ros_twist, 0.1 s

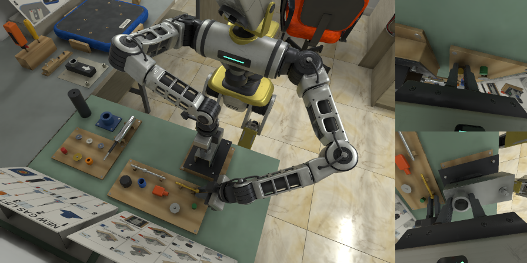R 349 20 898, 0 1 -100, -100 -7 0, 38. L 466 59 788, 5 -68 -73, 100 8 -1, 14. Base. Camera 766 188 1665, -51 -25 -83, -45 89 1

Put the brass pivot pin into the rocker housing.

right_twist: {linear: {x: 0.000, y: 0.000, z: -0.030}, angular: {x: 0.00, y: 0.00, z: 0.00}}
right_gripper: {position: 0.028}
left_twist: {linear: {x: 0.000, y: 0.000, z: 0.060}, angular: {x: 0.00, y: 0.00, z: 0.00}}
left_gripper: {position: 0.000}
cmd_vel: {linear: {x: 0.000, y: 0.000}, angular: {z: 0.00}}
